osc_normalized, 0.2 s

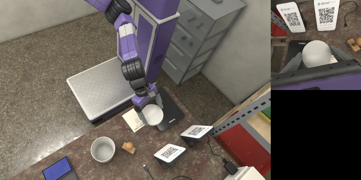R 153 665 108, -16 49 -86, 97 23 -6, 102. Camera 446 834 823, -35 -38 -85, -82 57 8

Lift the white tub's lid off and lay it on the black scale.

[-0.261, -0.009, -0.098, 0.019, -0.034, 0.098, -0.78]
